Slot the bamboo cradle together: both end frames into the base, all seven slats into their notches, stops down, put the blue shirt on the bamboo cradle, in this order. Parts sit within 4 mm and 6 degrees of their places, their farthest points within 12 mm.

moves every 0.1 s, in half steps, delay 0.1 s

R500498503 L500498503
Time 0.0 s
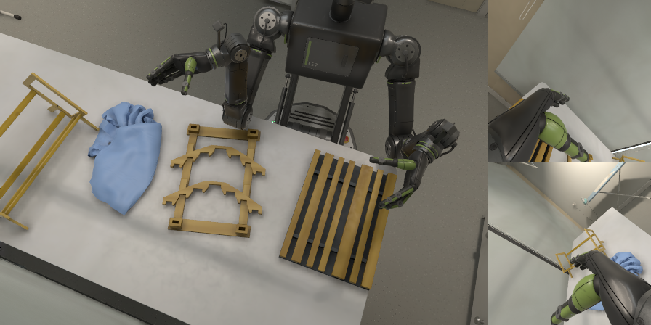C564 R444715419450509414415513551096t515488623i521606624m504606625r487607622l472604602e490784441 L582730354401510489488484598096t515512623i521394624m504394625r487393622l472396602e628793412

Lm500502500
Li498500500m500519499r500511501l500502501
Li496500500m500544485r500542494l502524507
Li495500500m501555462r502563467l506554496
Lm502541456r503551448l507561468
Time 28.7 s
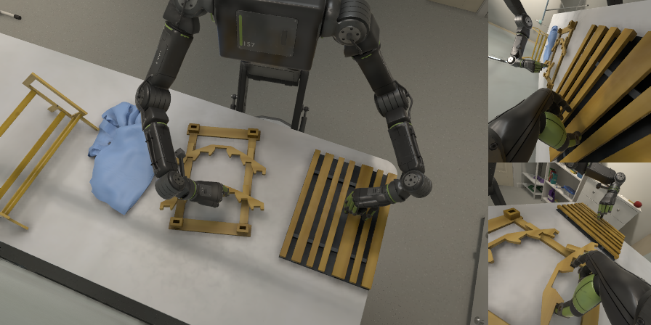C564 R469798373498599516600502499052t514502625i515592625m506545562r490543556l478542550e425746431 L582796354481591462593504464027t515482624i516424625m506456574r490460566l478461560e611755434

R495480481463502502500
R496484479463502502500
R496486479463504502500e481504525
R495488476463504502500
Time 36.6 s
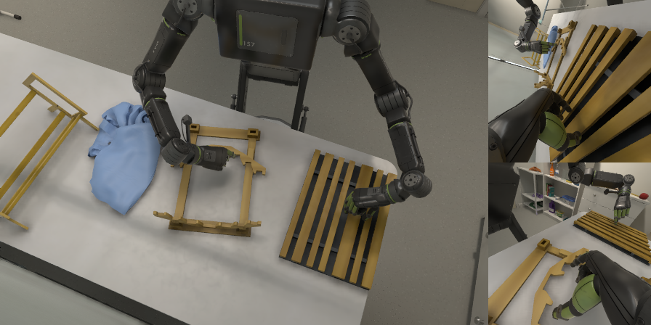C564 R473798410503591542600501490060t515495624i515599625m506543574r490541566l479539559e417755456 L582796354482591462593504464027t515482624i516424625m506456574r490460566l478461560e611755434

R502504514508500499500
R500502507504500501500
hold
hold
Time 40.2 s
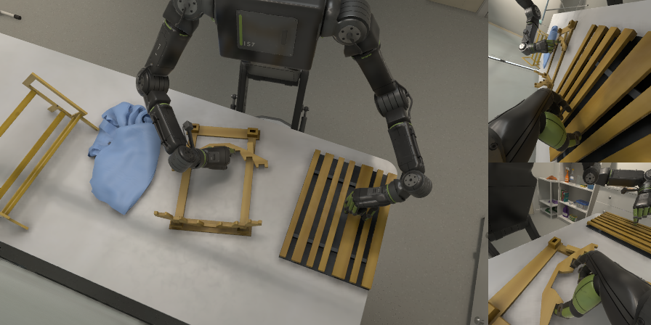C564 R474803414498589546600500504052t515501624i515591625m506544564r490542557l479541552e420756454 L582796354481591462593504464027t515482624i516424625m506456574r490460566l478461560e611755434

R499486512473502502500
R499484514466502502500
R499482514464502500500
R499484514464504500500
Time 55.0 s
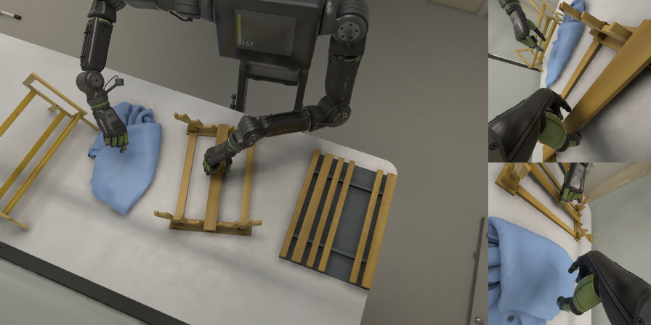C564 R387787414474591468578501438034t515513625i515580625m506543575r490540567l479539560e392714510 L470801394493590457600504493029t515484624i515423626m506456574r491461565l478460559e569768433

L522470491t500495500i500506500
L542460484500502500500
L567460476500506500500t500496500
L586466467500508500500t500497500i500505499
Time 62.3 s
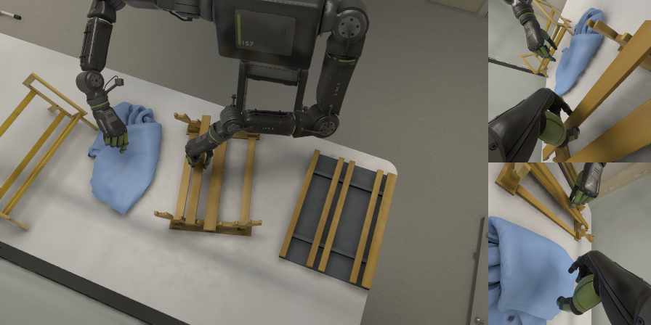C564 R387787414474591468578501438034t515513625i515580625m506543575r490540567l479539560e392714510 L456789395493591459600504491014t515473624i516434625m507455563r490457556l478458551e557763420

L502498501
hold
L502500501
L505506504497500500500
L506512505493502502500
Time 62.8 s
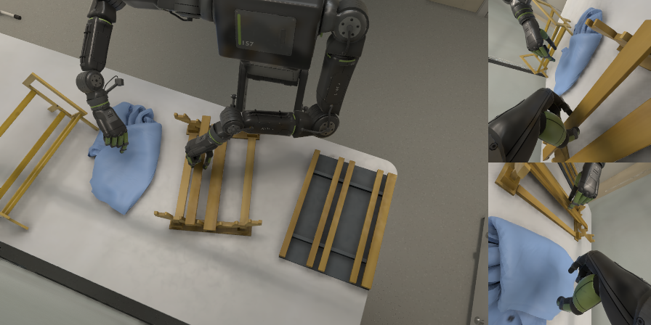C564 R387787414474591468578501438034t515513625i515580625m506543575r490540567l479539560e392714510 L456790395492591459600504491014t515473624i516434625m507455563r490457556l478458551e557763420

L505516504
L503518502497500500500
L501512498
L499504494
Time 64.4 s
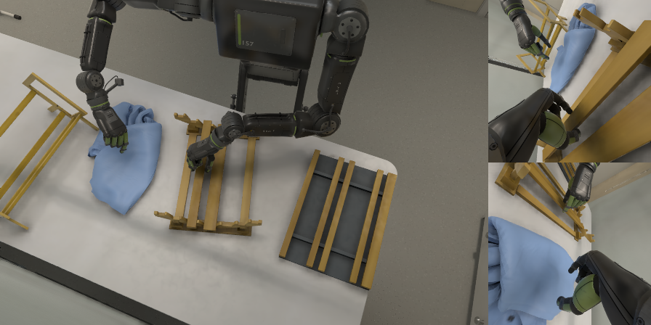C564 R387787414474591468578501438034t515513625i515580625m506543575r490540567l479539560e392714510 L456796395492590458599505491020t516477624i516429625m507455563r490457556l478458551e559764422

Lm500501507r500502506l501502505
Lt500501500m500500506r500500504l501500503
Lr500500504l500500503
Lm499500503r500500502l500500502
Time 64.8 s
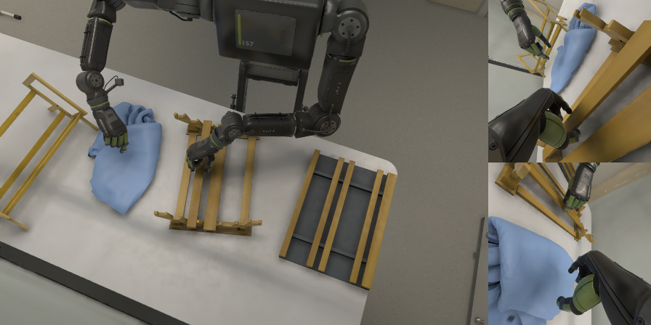C564 R387787414474591468578501438034t515513625i515580625m506543575r490540567l479539560e392714510 L456796395492590458599505491020t515478624i515429625m507457571r490459562l478460556e559764422

Lr500500502
Lr500500502
L504498501l501500501
Lr500501501
hold
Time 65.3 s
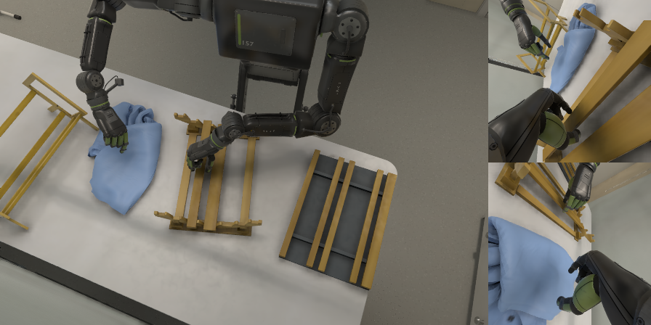C564 R387787414474591468578501438034t515513625i515580625m506543575r490540567l479539560e392714510 L457796395492590458599505491021t515478624i515428625m506457574r490459566l479460559e559764422

Ll500501501
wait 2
L506488499
L510478497t500499500i500501500
L527468491
L548460484
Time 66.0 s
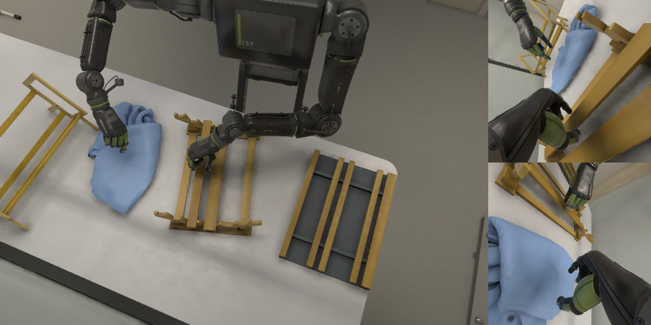C564 R387787414474591468578501438034t515513625i515580625m506543575r490540567l479539560e392714510 L458794395492590458599505491021t515478624i515428625m506457574r490460566l479461560e560764421

L571462476500502500500
L589468470500504500500
L598476464500506500500
L598482464500506500500
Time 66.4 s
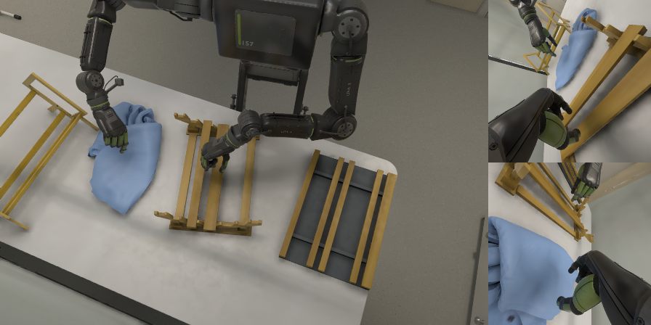C564 R387787414474591468578501438034t515513625i515580625m506543575r490540567l479539560e392714510 L472786390491590458599505489020t515477624i515429625m506457574r490460566l479461560e573762417

L600486466500506500500
L600490466501506498500
L601492464501506498500
L601494464500506500500
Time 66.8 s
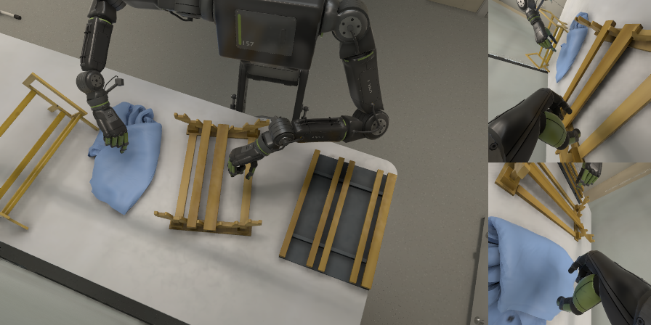C564 R387787414474591468578501438034t515513625i515580625m506543575r490540567l479539560e392714510 L494784383489590458599505484020t515477624i515429625m506457574r490460566l479461560e595754414

L601496464500506500500
L600500466500506500500e583442511
L601500464500506500500
L601502467501506498500
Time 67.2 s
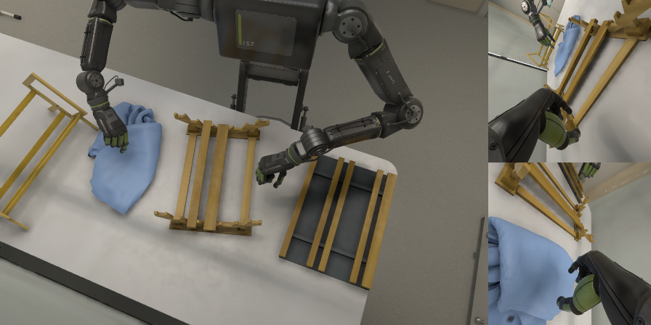C564 R387787414474591468578501438034t515513625i515580625m506543575r490540567l479539560e392714510 L516783375487590459598504479020t515477624i515429625m506457574r490460566l479461560e615741415

L602502465501506498500
L602504465500506500500
L601506464500506500500
L601506464500508500500
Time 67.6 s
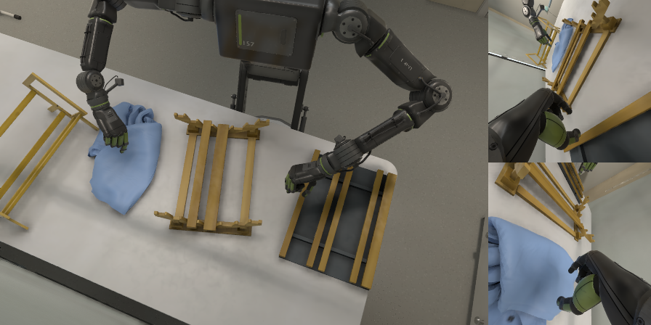C564 R387787414474591468578501438034t515513625i515580625m506543575r490540567l479539560e392714510 L538784368486590460597504474020t515477624i515429625m506457574r490460566l479461560e630727419

L600506466500508500500
L601508467501506498500
L598510467500506497500
L598510467498506499500
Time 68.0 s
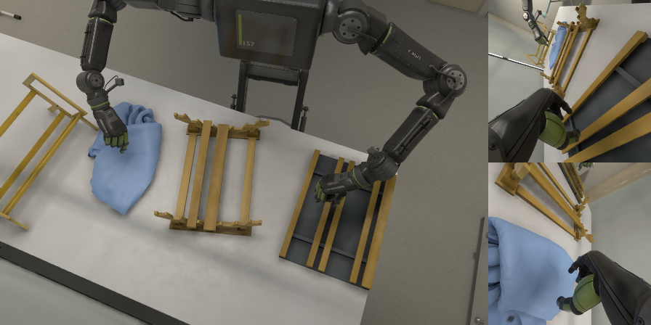C564 R388787414474591468578501438034t515513625i515580625m506543575r490540567l479539560e392714510 L560786360484591461595504470020t515477624i515429625m506457574r490460566l479461560e636718423

L598512467500506500500
L600514466500506500500
L597516466
L594518469500504497500
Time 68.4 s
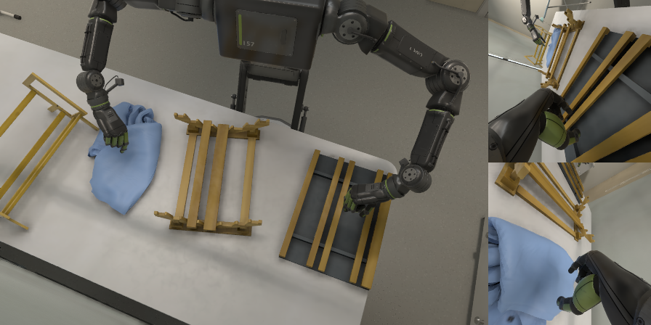C564 R388787414474591468578501438034t515513625i515580625m506543575r490540567l479539560e392714510 L582789353482591462594504465020t515477624i515429625m506457574r490460566l479461560e637718425

L581520474
L564520479
L543520487
L523514493
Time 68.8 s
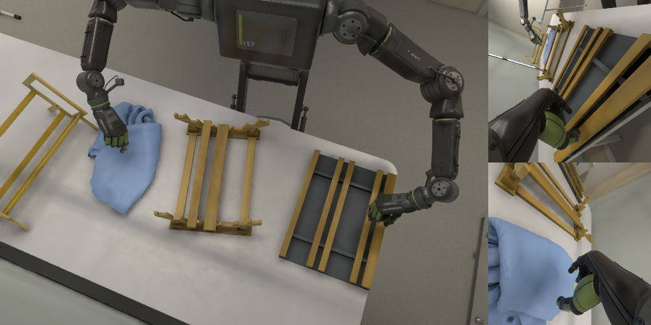C564 R388787414474591468578501438034t515513625i515580625m506543575r490540567l479539560e392714510 L600794347481591462593504463020t515477624i515429625m506457574r490460566l479461560e634722422

L510508497
hold
hold
hold
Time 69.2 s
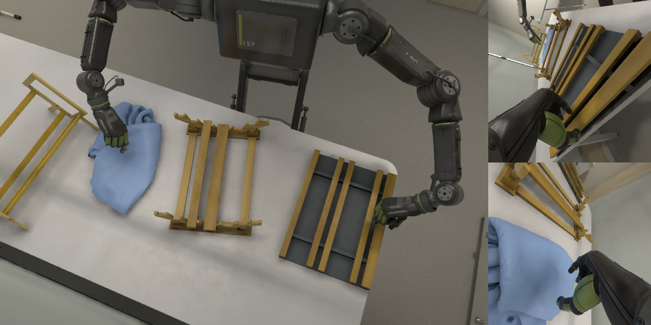C564 R388787414474591468578501438034t515513625i515580625m506543575r490540567l479539560e392714510 L603796346482591462593503464020t515477624i515429625m506457574r490460566l479461560e632724420

hold
L499508502502500501500
L499516502
L499518502
L502516501
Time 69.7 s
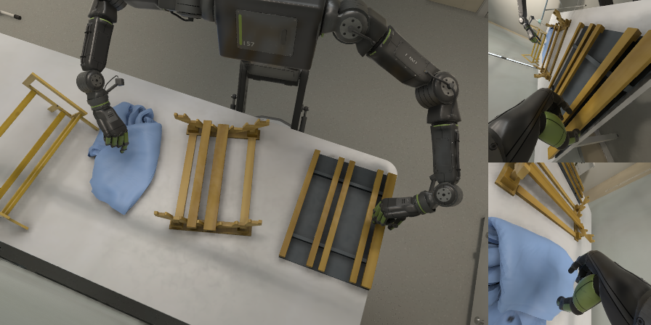C564 R388787414474591468578501438034t515513625i515580625m506543575r490540567l479539560e392714510 L602798346481591463593504464020t515477624i515429625m506457574r490460566l479461560e631725420

L502514501
L503510500
L503506500
L502504501
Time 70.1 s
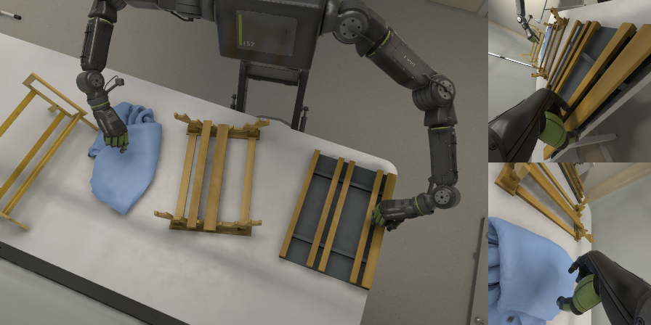C564 R388787414474591468578501438034t515513625i515580625m506543575r490540567l479539560e392714510 L603801346482591463593504464020t515477624i515429625m506457574r490460566l479461560e630727419

L502502501
hold
hold
Lt500496500i500505500
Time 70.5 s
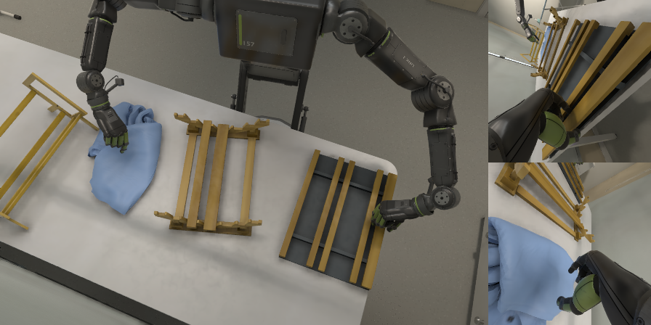C564 R388787414474591468578501438034t515513625i515580625m506543575r490540567l479539560e392714510 L603802346482591463593504464020t515477624i515429626m506457574r490460566l479461560e629727419

hold
Lt500496500i500506500
Lt500499500i500501500
Lt500495499i500507498m500500499l500500499
Lt500488497i501513496m500500497r500500497l501500497
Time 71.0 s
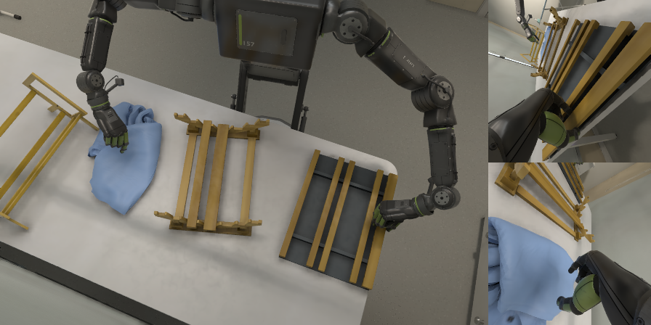C564 R388787414474591468578501438034t515513625i515580625m506543575r490540567l479539560e392714510 L603802346482591463593504464015t515475624i515432626m506457574r490460566l479461560e629727419

Lt501483495i502517494
L499488502i502516495m500500497r500500497l501499497e507488500
L495476504t501483495m500500497r500500497l501500497e513480503
L485456506m500500497
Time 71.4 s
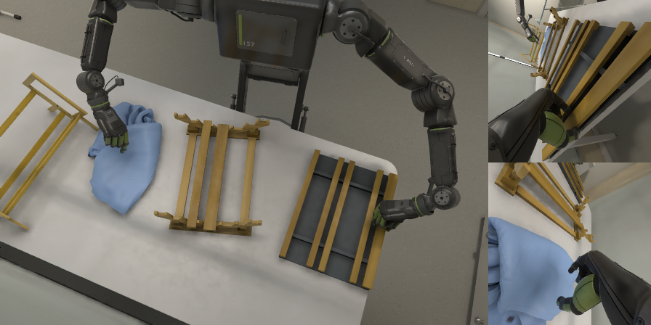C564 R388787414474591468578501438034t515513625i515580625m506543575r490540567l479539560e392714510 L603801346481591463593504464013t515474624i515434625m506457571r491460563l479461557e630727419

L471442511m500500497r500500497l500500498
L453434519499498502500
L434434527499496502500m500500497r499500497l500499498
L419440533500496500500
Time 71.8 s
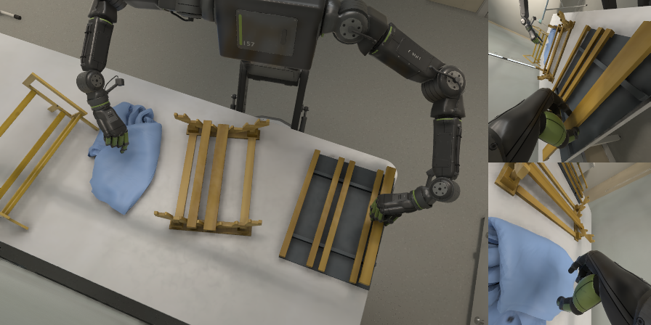C564 R388787414474591468578501438034t515513625i515580625m506543575r490540567l479539560e392714510 L597790348482591462593504464013t515473624i515434625m506457567r491460560l479461554e635719423

L412448536500496500500m500500497r500499498l500499498
L411456537499494502500
L410462539500494503500
L406468541502494501500m500499499r499499499l500499499
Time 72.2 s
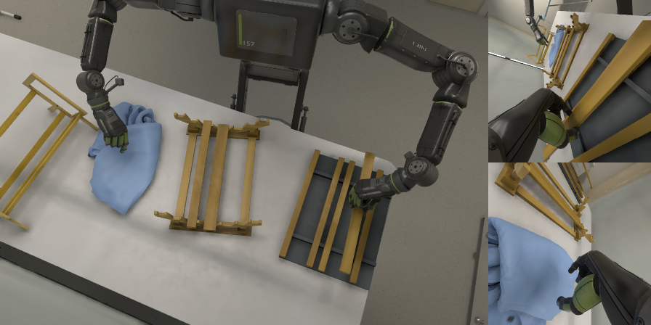C564 R388787414474591468578501438034t515513625i515580625m506543575r490540567l479539560e392714510 L578779356484591461595503468013t515473624i515434625m506457564r491460557l479460552e640711427

L405470538500492500500
L404474540500492503500e491512485
L403478541500492503500m500499499r500498499e486520479
L403482541502492501500
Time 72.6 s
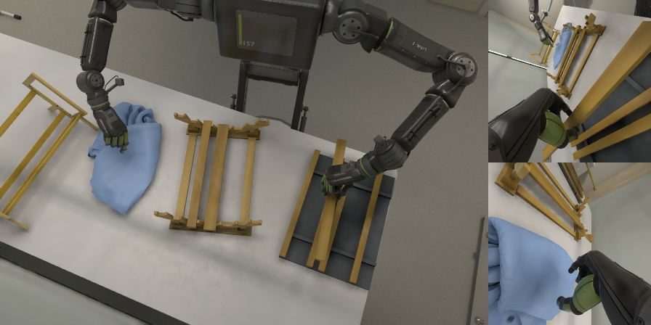C564 R388787414474591468578501438034t515513625i515580625m506543575r490540567l479539560e392714510 L558773364486591460596503474013t515473624i515434625m506456563r490459557l478459551e639711425

L403486541502492501500
L403490541502492501500
L404492540500492500500
L406496541500492500500
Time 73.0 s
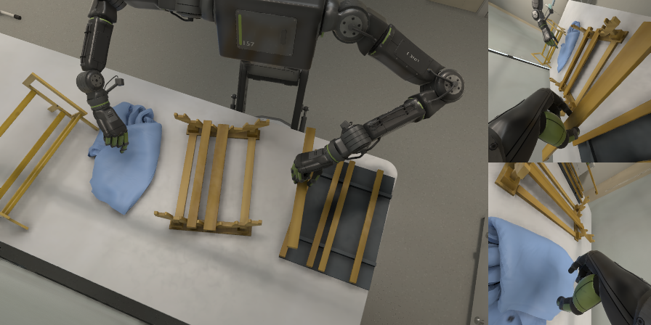C564 R387787414474591468578501438034t515513625i515580625m506543575r490540567l479539560e392714510 L536770373488591460598504479014t515473624i515434625m506455562r490457556l478459551e632722418

L406500541499492502500
L406506541499492502500
L404510542500492500500
L407516539500492500500
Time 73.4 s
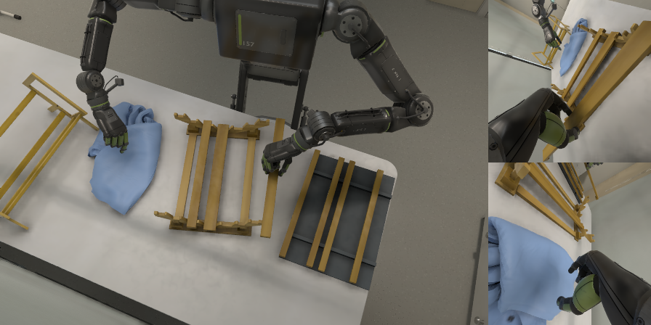C564 R387787414474591468578501438034t515513625i515580625m506543575r490540567l479539560e392714510 L514770381490591459599504485014t515473624i515434625m506455562r490457556l478459551e615739411

L410526539500494500500
L415538538
L426548534499498502500
L445556526
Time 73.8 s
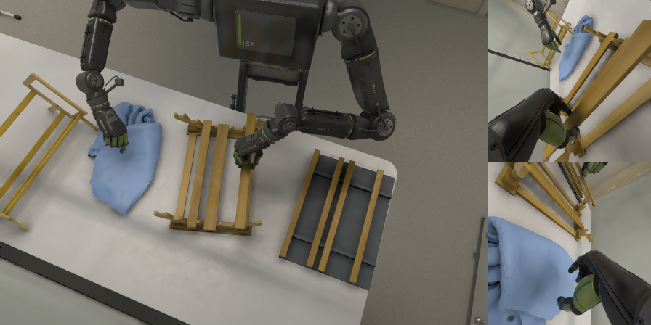C564 R387787414474591468578501438034t515513625i515580625m506543575r490540567l479539560e392714510 L494776389493591459599503490014t515473624i515434625m506455562r490457556l478459551e593753410

L467556517
L488544509
L499528504
L502512501
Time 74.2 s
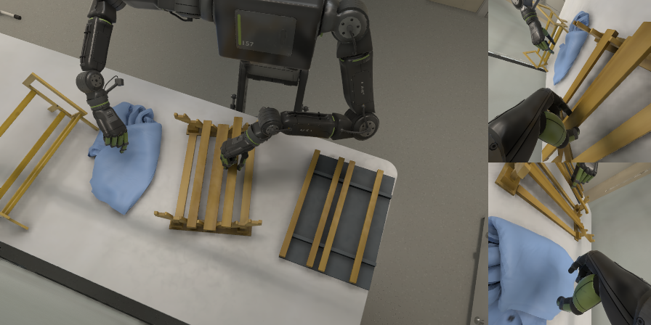C564 R387787414474591468578501438034t515513625i515580625m506543575r490540567l479539560e392714510 L485788393492591458599504491014t515473624i515434625m506455562r490457556l478459551e586759415

hold
hold
L502508504497500500500
L504516508493500500500
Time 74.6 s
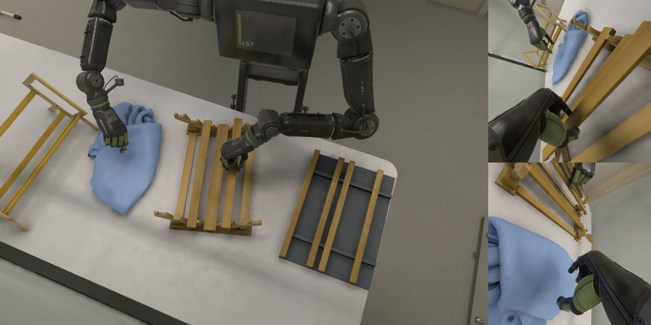C564 R387787414474591468578501438034t515513625i515580625m506543575r490540567l479539560e392714510 L484789393492591458599504490014t515473624i515434625m506455562r490457556l478459551e586759416

L505520506
L503518502497500500500
L501512498
L499506494
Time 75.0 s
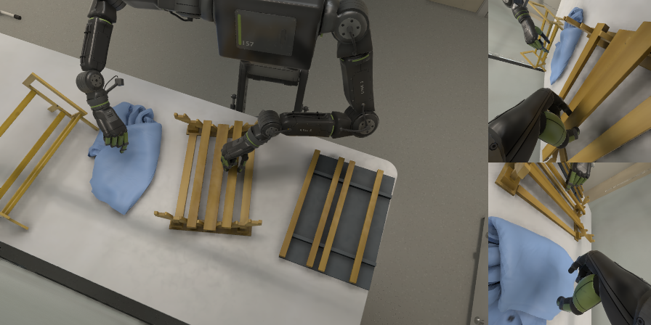C564 R387787414474591468578501438034t515513625i515580625m506543575r490540567l479539560e392714510 L485794394493589455599504491014t515473624i515434625m506455562r490457556l478459551e587760419

L500504493
L502506497502500501500
L503506502503500500500
L503506502503500500500t500487497i502512497
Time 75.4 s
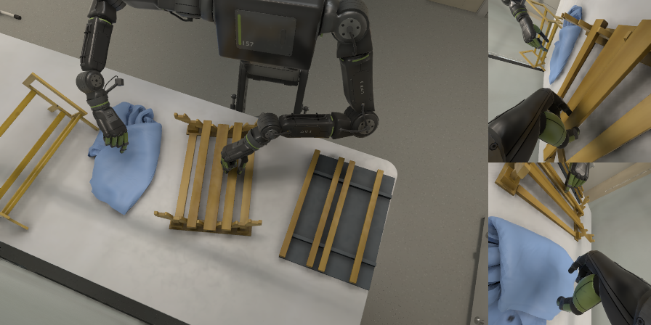C564 R387787414474591468578501438034t515513625i515580625m506543575r490540567l479539560e392714510 L484795393492589456599504490014t515473624i515434625m506455562r490457556l478459551e587760419

Lt500496499i501504499
Lt500501500i500499500
L502500501t501503500i500497500
Lt501503500
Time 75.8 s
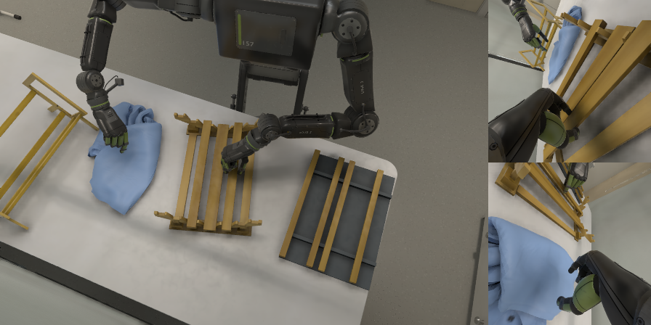C564 R387787414474591468578501438034t515513625i515580625m506543575r490540567l479539560e392714510 L485796393492590457599504490016t515475624i515432625m506455562r490457556l478459551e587760419

Lt500502500
Li500499500m500501502r500501502l500501501
Li500498500m500501507r500501504l500501503
Lt500501500m500502507l501503504
Lm500501507r500501506l501501505
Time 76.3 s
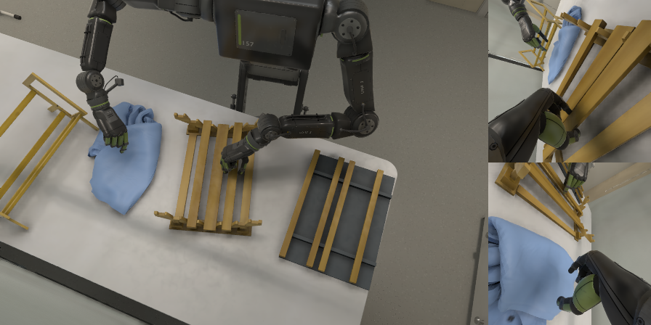C564 R387787414474591468578501438034t515513625i515580625m506543575r490540567l479539560e392714510 L484797393493590457599504490019t515477624i515430625m506456565r490458558l478459552e587760419

Lm500500505
L503496500r500501505l500500503
L503488500m500500502r500500502
L510478497t500497500i500504500m500500502r500500502l500500503
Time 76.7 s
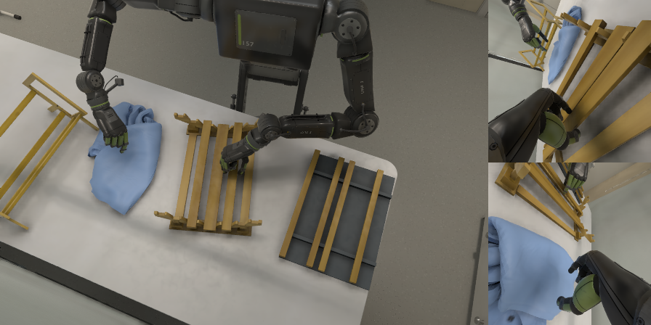C564 R387787414474591468578501438034t515513625i515580625m506543575r490540567l479539560e392714510 L484796393492590457599504490020t515478624i515428625m506457572r490459564l479461557e587760419

L525466491t500496500m500499501l500500501
L545458481500504500500t500497500m500499501l500500501
L569460470502510501500t500496499i501505499m500499500
L590470461503514500500t500502500i499500500
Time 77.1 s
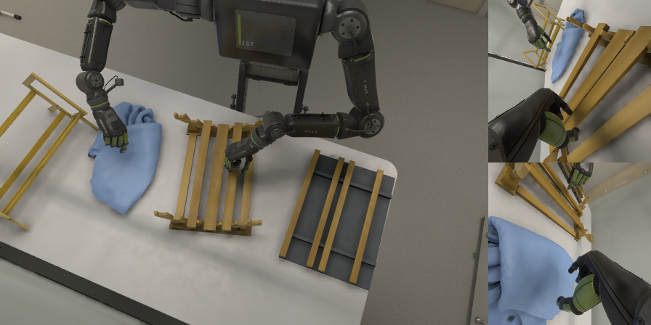C564 R387787414474591468578501438034t515513625i515580625m506543575r490540567l479539560e392714510 L490790391492590457599504489015t515474624i515431625m506456574r490459566l478461559e592757416

L599484457501516498500t500495499i500505499m500500499r500500499l501500499
L600494458500516500500t500490498i501511497m500500497r500500497l501500497
L599502460502518501500t501484496i502515495
L600508458503518500500t499505501i499495501m500500502r500500501l500500501
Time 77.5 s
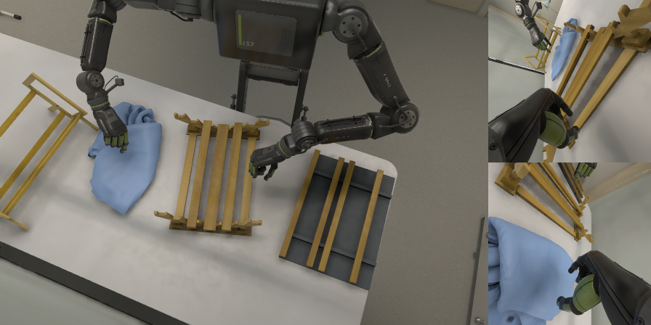C564 R388787414474591468578501438034t515513625i515580625m506543575r490540567l479539560e392714510 L510786383487590459597503478008t515470623i516437624m506456572r490459565l479461558e613742412

L599514457500514500500m500500502l500500502
L594520459500512500500t499511503m500500502
L582524465500510500500i500496501m500500501r500500501l500500501
L564526473
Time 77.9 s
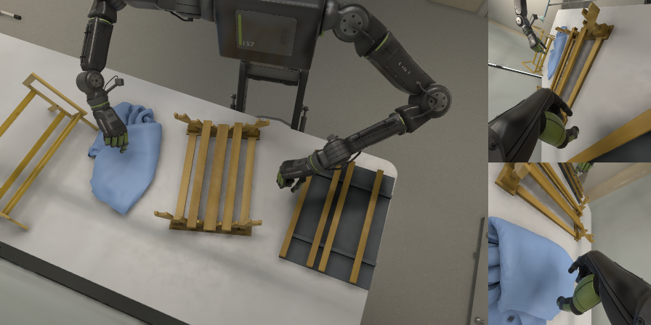C564 R387787414474591468578501438034t515513625i515580625m506543575r490540567l479539560e392714510 L531790374483591461594503466013t515473624i515434625m506456573r490459565l479461559e627726413

L541526486
L519520495
L506512499501502498500
hold
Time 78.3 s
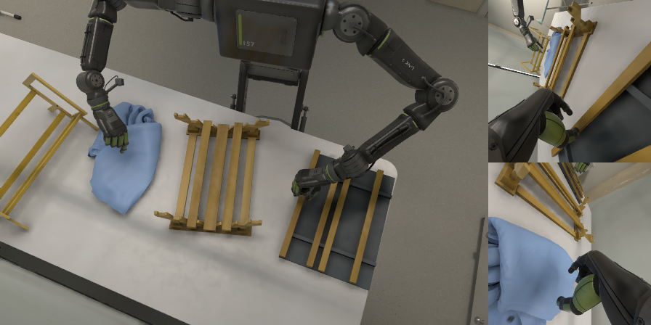C564 R387787414474591468578501438034t515513625i515580625m506543575r490540567l479539560e392714510 L541795370482590462593504464015t515474624i515432625m506456574r490460566l479461559e629723415

L500498500500500500500
L502498501
L502500501
L500508503
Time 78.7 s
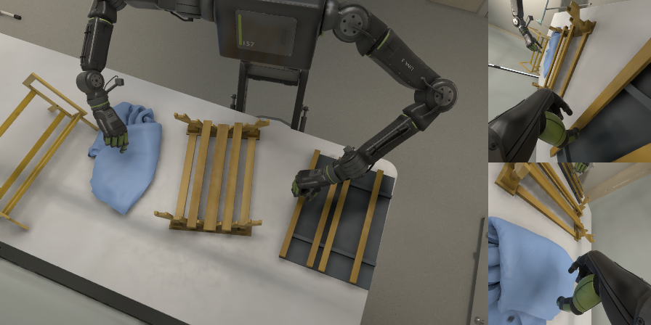C564 R387787414474591468578501438034t515513625i515580625m506543575r490540567l479539560e392714510 L541796370482591462593504464015t515474624i515432625m506456574r490460566l479461559e629724415

L500516503
L500518503
L500516503
L503514502
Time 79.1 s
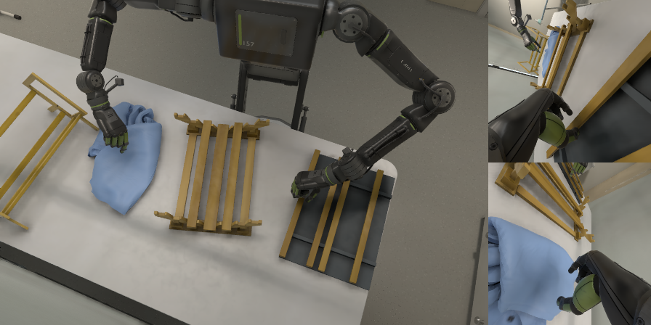C564 R387787414474591468578501438034t515513625i515580625m506543575r490540567l479539560e392714510 L540799370482591462593504464015t515474624i515432625m506456574r490460566l479461559e628725415

L502510501
L500506500
L502504501
L502502501
